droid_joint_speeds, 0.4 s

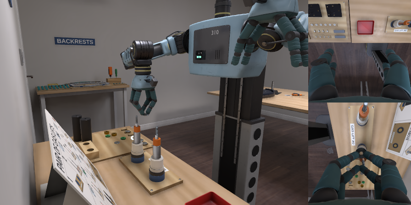R joints 71 25 -78 106 74 -98 78, 407 -36 225, 0 0 -100, 100 1 0, 8, tips 18 -9 131, 19 16 131, -19 6 130, -19 -5 130. L joints -37 87 67 126 106 -115 127, 321 372 412, 0 0 -100, 0 -100 0, 112, tips 19 66 131, 19 -66 131, -19 -66 131, -19 66 131. Torso joints 775. Base. Camera 758 632 416, -50 -84 -21, -86 51 0

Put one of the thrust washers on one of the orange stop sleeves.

[0.00, -0.42, -0.04, -0.42, -0.08, 0.04, 0.01, 1.00, 0.000, 0.000, 0.000, 0.000, 0.000, 0.000, 0.000, 0.000, 0.000, 0.000, 0.000, 0.000, 0.00, 0.01, 0.00, 0.01, 0.01, 0.00, 0.01, 0.00, 0.000, 0.000, 0.000, 0.000, 0.000, 0.000, 0.000, 0.000, 0.000, 0.000, 0.000, 0.000, 0.000, 0.000, 0.000, 0.000]
